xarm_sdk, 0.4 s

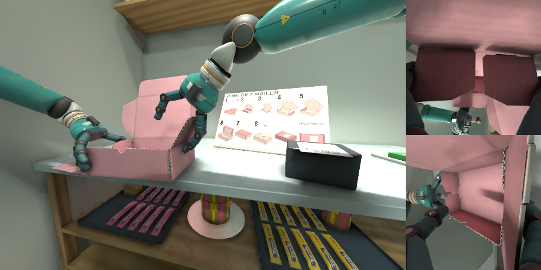R 494 180 915, 17 69 -70, -1 -71 -71, 92, tips 0 -48 146, 12 59 146, -12 63 145. L 494 358 834, 3 -81 -59, 100 3 0, 126, tips 0 96 131, 12 -85 139, -12 -93 134. Base. Head 14 8. Camera 182 22 946, 96 24 -14, 24 -97 0
right.set_servo_cartesian([493.9, 180.1, 915.0, -134.7, -6.8, -7.4])
right.set_gripper_position(619)
right.move_thumb(0.0, -48.0, 145.6)
right.move_index(11.5, 59.3, 146.0)
right.move_middle(-11.5, 62.5, 145.2)
left.set_servo_cartesian([494.4, 357.5, 834.1, -179.9, 54.0, 92.0])
left.set_gripper_position(850)
left.move_thumb(0.0, 96.3, 131.0)
left.move_index(11.5, -85.3, 139.1)
left.move_middle(-11.5, -93.0, 133.9)
base.move(0.0, 0.0, 0.0)
head.move(14.0, 8.0)

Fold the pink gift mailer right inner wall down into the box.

right.set_servo_cartesian([493.2, 188.3, 915.4, -133.5, -6.7, -7.2])
right.set_gripper_position(543)
right.move_thumb(0.0, -48.2, 145.6)
right.move_index(11.5, 51.7, 147.4)
right.move_middle(-11.5, 53.6, 147.9)
left.set_servo_cartesian([493.1, 346.2, 833.9, -180.0, 53.7, 90.7])
left.move_thumb(0.0, 85.9, 138.4)
left.move_middle(-11.5, -83.9, 139.9)
base.move(-0.1, -0.1, 0.0)
